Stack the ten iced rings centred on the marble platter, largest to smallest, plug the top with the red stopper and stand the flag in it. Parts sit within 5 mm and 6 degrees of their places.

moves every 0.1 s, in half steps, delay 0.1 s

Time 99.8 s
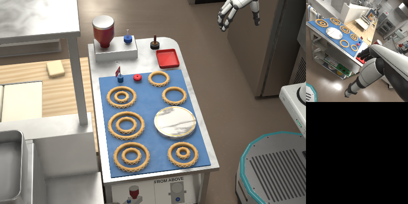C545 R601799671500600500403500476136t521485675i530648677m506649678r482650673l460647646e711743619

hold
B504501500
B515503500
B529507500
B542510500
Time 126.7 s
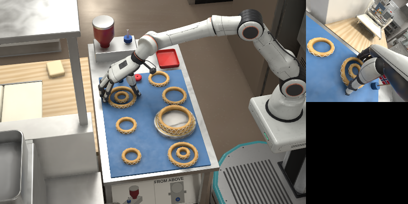C545 R468856615499600500403499477129t522491676i529641678m506642678r483640672l461632653e598761618

Rt500497500i501502500m500495500r500494500
Rm500495500r500494500l500495501
Rt500504501i500496500m500499500r500500501l500509496
Rt500514503i500491501m500498500
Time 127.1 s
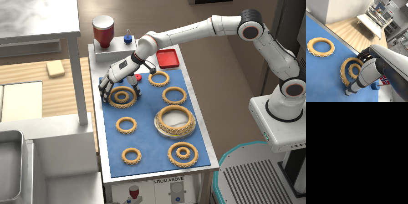C545 R468856615499600500403499476129t522489677i530641679m506638678r483633672l461627655e598761618

Rt500520504i499489502m500497501
Rm500495500l500503499
Ri499490501m500493500r500499500l500500501
Rt500514502i500489501m500492500
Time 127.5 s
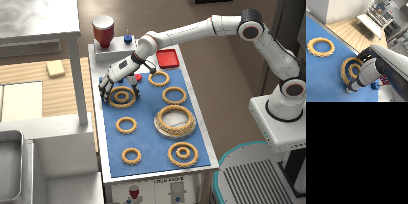C545 R468856615499600500403499476122t522495678i530638679m506639678r483636673l460637651e598761618

hold
hold
hold
R504480500t500516502r500499500l500501500
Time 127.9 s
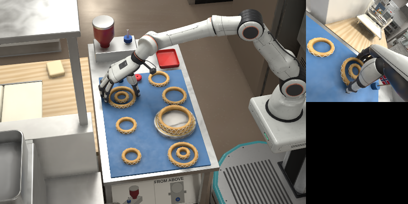C545 R468856615499600500403499476122t521494678i530637679m506637678r483635673l461634652e598761618

R509460495
R527448482500502500500
R550448467500506500500
R567454457500508500500
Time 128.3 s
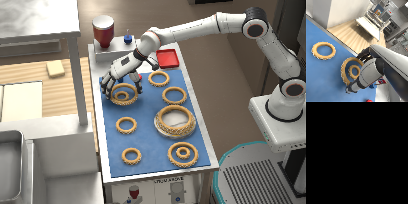C545 R474847611499600499402499479122t521494678i530637679m506637678r483634673l461635652e605755616

R578460448500510500500
R584470442500512500500
R586474441501512497500
R588478440501512497500
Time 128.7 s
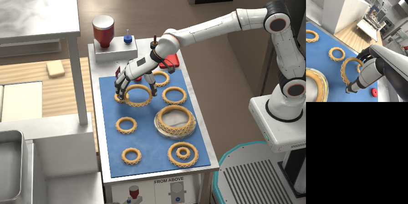C545 R492840599498600499401498488122t521494678i530637679m506637678r483634673l461635652e624746611

R588482440501512497500
R588486440501512497500
R588492440501510497500
R589498442498510497500
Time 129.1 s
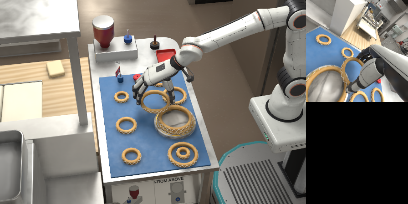C545 R511837587497600500400497497122t521494678i530637679m506637678r483634673l461635652e642741610

R585506444498508497500
R570516453500506496500
R548526468
R528530481
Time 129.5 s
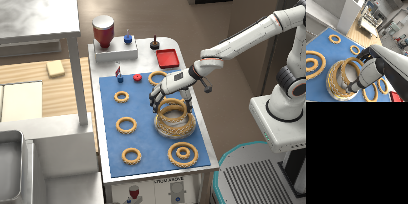C545 R525841577498600500400498503122t521494678i530637679m506637678r483634673l461635652e652740611

R512524493499500498500
R502514499
Rt501516502i500489501m500493500r500499500
hold
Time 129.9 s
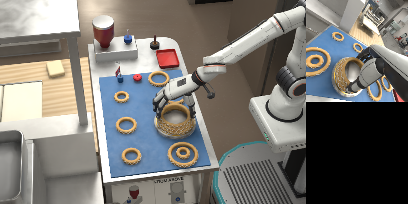C545 R527844576499600500400499503122t521494677i530637678m506637678r483634673l461635652e651740611

hold
hold
hold
R501498502
R499498503
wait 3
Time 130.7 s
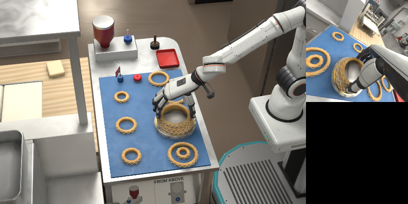C545 R526844576499600500400499503123t522492677i530637678m506637678r483633673l461635652e651740610

Rt500508502i500495501m500497501
Rt499500500i500499500m500499500
Rt500499500i500501500m500501500r500501500l500501500
Rt500499500i500502500m500502500r500502500l500502499
Rt500499500i500503500m500503500r500503500l500502499
Rt500499500i500503500m500503500r500504500l500503498
R501500502t500492497i500504500m500511499r500510500l500507497
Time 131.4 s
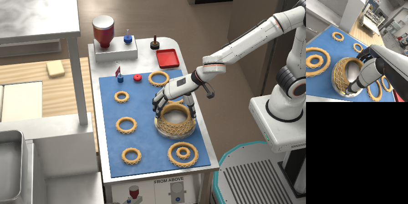C545 R526844576499600500400499503130t521489677i530641678m506641678r483637673l462634652e651740611

Rt500492497i500503500m500509500r500510500l500508496
Rt500494498i500504500r500510500l499508496
Rt500499500i500505499l498509496
Rt500502501i500505499r500503499l498508496
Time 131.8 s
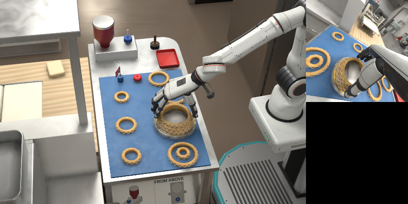C545 R526844576499600500400499503136t521483675i530647677m506649678r483649673l461643648e651740611

Rt500502501
Rl500502499
hold
hold
R502480499t500504501i500498501m500496500r500496500l500497502
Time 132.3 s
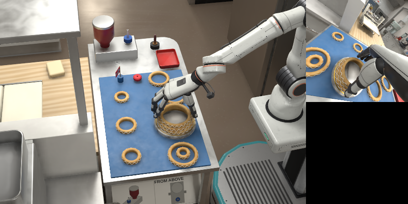C545 R526844576499600500400499503136t521484675i530647677m506649678r483649672l460647646e651740611

R504464491t500505501m500498500
R507466468t500501500m500498500l500499500
R508478442t500501500m500498500l500499500
R511492420
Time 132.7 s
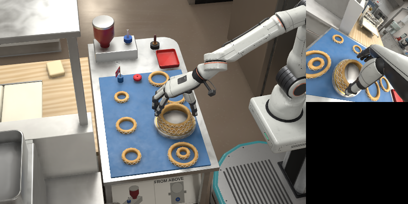C545 R528839571498600500400498503136t521488676i530645678m506646678r483646672l460644647e652740611

R514500404l501497502
R517510400
R516518403l500499501
R513528407l500502499
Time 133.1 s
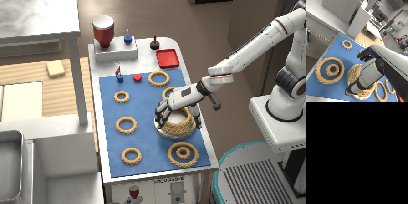C545 R531839551498600500400498503135t521488676i530645678m506645678r483646672l461642649e646741606

R514534416
R511540438
R507538468
R503522489
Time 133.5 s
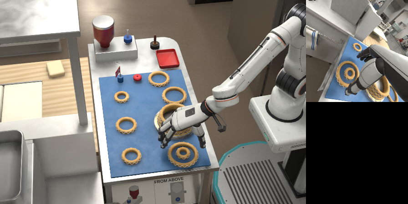C545 R533847534499600501400499503135t522489676i530645678m506645678r483646672l461644647e639743599

hold
hold
hold
hold
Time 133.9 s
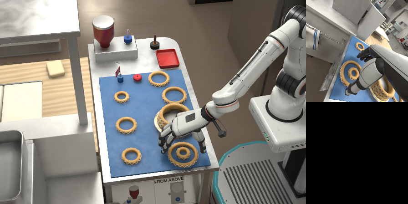C545 R533849534499600500400499503135t521489676i530645678m506645678r483646672l461644647e639743598

hold
hold
hold
R500498504
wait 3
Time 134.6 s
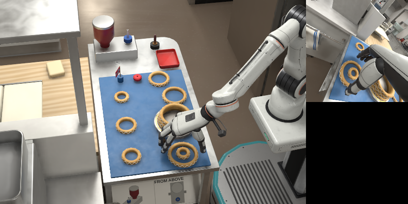C545 R533849534499600500400499503135t521489676i530645678m506645678r483646672l461644647e639743599

R503516501t500507501i500496500m500495500r500494500l500496502
R504532500
R504532500t500506500i500496500m500495500r500494500
R503522501t500504500i500496500m500495500r500494500
